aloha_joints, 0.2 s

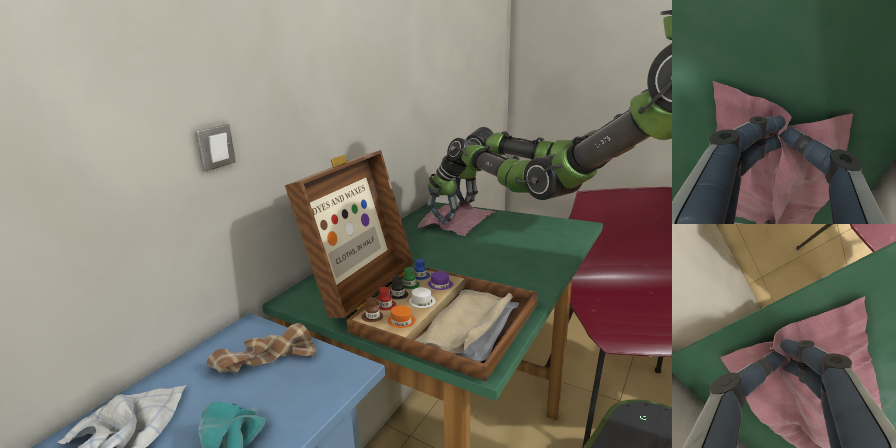R joints -4 46 52 -12 -60 -161, 787 -186 816, -1 1 -100, -98 21 2, 0, tips 0 -7 145, 12 5 147, -12 4 146. L joints -21 46 51 -24 -66 -140, 748 5 816, -1 -1 -100, 97 26 -1, 0, tips 0 6 142, 12 -7 144, -12 -7 144. Torso joints 525. Base. Camera -84 1207 1357, 70 -62 -34, -68 -72 -10
[-0.371, 0.807, 0.896, -0.423, -1.148, -2.442, 0.00, 0.000, 0.006, 0.142, 0.012, -0.007, 0.144, -0.012, -0.007, 0.144, -0.077, 0.798, 0.915, -0.205, -1.055, -2.814, 0.00, 0.000, -0.007, 0.145, 0.012, 0.005, 0.147, -0.012, 0.004, 0.146, 0.525, 0.000, 0.000, 0.000]

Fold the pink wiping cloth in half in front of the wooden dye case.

[-0.371, 0.810, 0.934, -0.415, -1.186, -2.461, 0.00, 0.000, -0.007, 0.136, 0.012, 0.004, 0.139, -0.012, 0.004, 0.139, -0.079, 0.788, 0.976, -0.210, -1.097, -2.823, 0.00, 0.000, 0.015, 0.134, 0.012, -0.012, 0.138, -0.012, -0.012, 0.138, 0.525, 0.000, 0.000, 0.000]
